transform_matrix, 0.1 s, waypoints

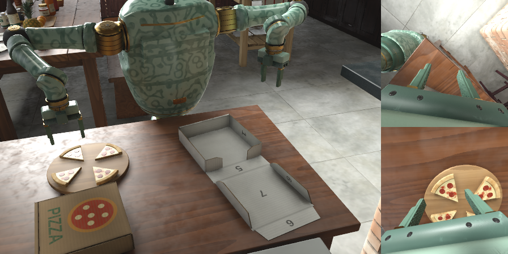R 290 -467 87, 0 0 -100, 4 100 0, 89. L 349 313 154, -1 1 -100, 94 34 -1, 60. Base. Camera 1359 -466 718, -78 33 -53, 41 91 -3
right matrix: -0.999 0.038 -0.003 0.290 0.038 0.999 0.003 -0.467 0.003 0.003 -1.000 0.087; gripper: 0.089
left matrix: -0.342 0.940 -0.011 0.349 0.940 0.342 0.010 0.313 0.013 -0.007 -1.000 0.154; gripper: 0.060
base: 0.000 0.000 0.000

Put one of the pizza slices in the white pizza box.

right matrix: -0.999 0.033 -0.002 0.289 0.033 0.999 0.003 -0.472 0.002 0.003 -1.000 0.055
left matrix: -0.333 0.943 -0.009 0.349 0.943 0.333 0.004 0.313 0.006 -0.008 -1.000 0.154
base: 0.000 0.000 0.001
